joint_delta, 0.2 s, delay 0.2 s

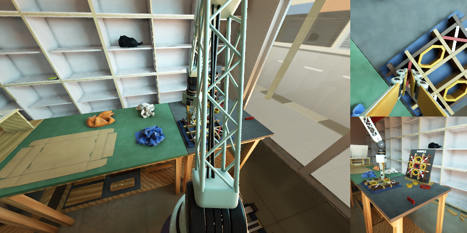R joints 50 29 122 0 29 29, 428 -477 58, 0 0 -100, -98 -19 0, 8. Torso joints 28. Base. Camera 37 145 651, 52 -60 -61, -75 -66 0

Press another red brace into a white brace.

R500501500501499499515 B500500500
